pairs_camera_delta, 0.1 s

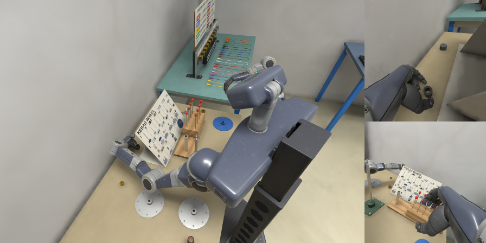R 283 -160 1095, -28 85 45, -95 -31 -1, 50, tips 15 14 124, 21 80 125, 4 79 126, -12 80 122, -28 82 109. L -301 157 1281, 48 44 76, 45 62 -65, 24, tips 15 -20 124, 15 -75 126, 6 -43 74, -10 -40 66, -21 -39 60. Base. Camera 1753, -4 -71 -71

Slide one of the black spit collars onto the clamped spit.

R: position x=+0 y=+0 z=+0 grip=-1 thumb thumb_x=+0 thumb_y=+0 thumb_z=+0 index index_x=+0 index_y=-1 index_z=+1 middle middle_x=+0 middle_y=+0 middle_z=+0 ring ring_x=+0 ring_y=+0 ring_z=+0 little little_x=+0 little_y=+0 little_z=+0 | L: position x=+1 y=+1 z=+3 rotation rx=+0.1 ry=-0.1 rz=+0.0 grip=-1 thumb thumb_x=+0 thumb_y=+0 thumb_z=+0 index index_x=+0 index_y=+1 index_z=-1 middle middle_x=+0 middle_y=-1 middle_z=+0 ring ring_x=+0 ring_y=+0 ring_z=+0 little little_x=+0 little_y=+0 little_z=+0 | base forward=+0 left=+0 turn_left=+0.0
